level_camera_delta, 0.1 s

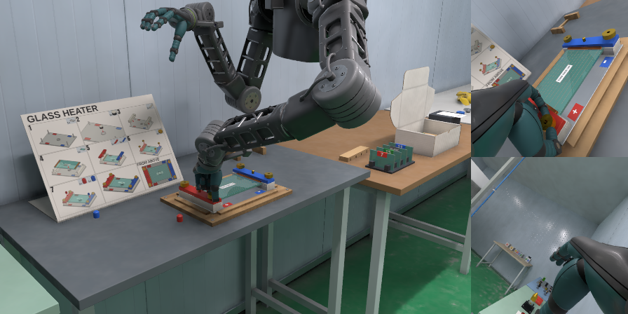R -189 97 1245, -32 70 -63, -30 -71 -63, 96, tips 15 -12 123, 21 106 124, 4 106 125, -13 107 122. L -66 501 1154, 0 100 -1, 29 -1 -96, 8, tips 19 -31 106, 19 -63 108, 7 -44 63, -10 -42 56. Base. Camera 546, 0 31 95, 100 0 0

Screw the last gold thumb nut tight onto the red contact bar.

R500500500 L499499502501550499492t500487494i501514493m500500500r500500499 B500500500
